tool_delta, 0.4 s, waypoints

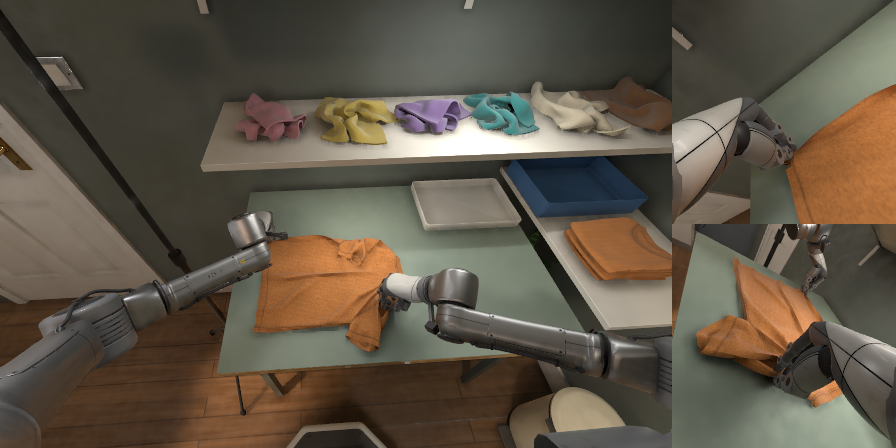R 148 749 343, -4 100 3, -82 -5 57, 0, tips 17 41 134, 25 57 135, 7 59 135, -11 53 132. L -213 745 574, -1 100 8, 8 9 -99, 0, tips 18 -46 134, 26 -53 135, 6 -52 136, -11 -52 131. Base. Camera 1574, 0 76 65, 100 0 0

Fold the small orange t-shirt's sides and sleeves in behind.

R496487493503500491499t500501500i500498500m500499500r500500500 L500500500t505462477i492524487m499513492r500499500
